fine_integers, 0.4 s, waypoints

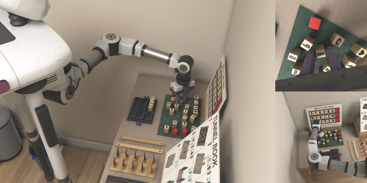R 775 -171 32, 0 0 -100, 98 -20 0, 29. Base. Camera -41 -838 966, 48 59 -65, 78 -63 0
77461,-17147,3168,-24333,-19844,48,2899,0,0,0

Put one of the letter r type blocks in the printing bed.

77447,-17146,3236,-24341,-19852,38,1199,-18,-10,0
